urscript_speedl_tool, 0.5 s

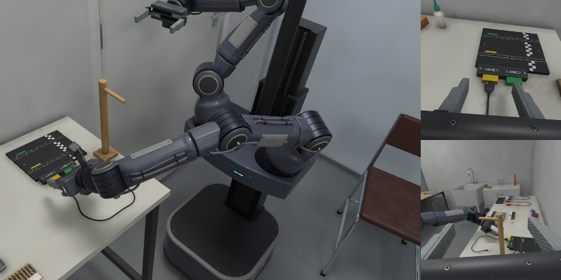R -106 417 1051, -36 7 -93, -93 1 36, 110. L -290 729 668, -68 55 49, 58 -1 81, 64. Camera 790, 10 63 77, 99 -16 0

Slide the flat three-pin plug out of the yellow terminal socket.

speedl(in_tool([0.000, 0.000, 0.000, 0.00, 0.00, 0.00]), a=5) # right
rq_move(0) # right
speedl(in_tool([-0.002, -0.002, 0.010, 0.00, 0.00, 0.00]), a=5) # left
rq_move(105) # left
